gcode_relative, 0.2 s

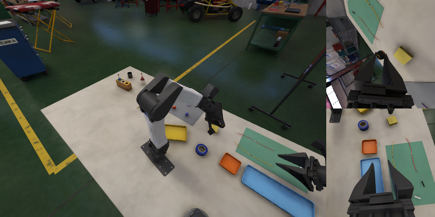R 374 -82 145, -6 71 -70, 98 19 10, 38. L 403 172 90, 57 -51 -65, -25 65 -72, 22. Camera -107 61 647, 46 53 -72, 75 -66 0

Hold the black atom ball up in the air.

T1 G91 G1 X1.2 Y9.7 Z-0.6 A1.1 B3.0 C1.5 S38.0
T2 G91 G1 X-11.3 Y-28.8 Z4.5 A-7.6 B0.6 C-1.7 S17.2
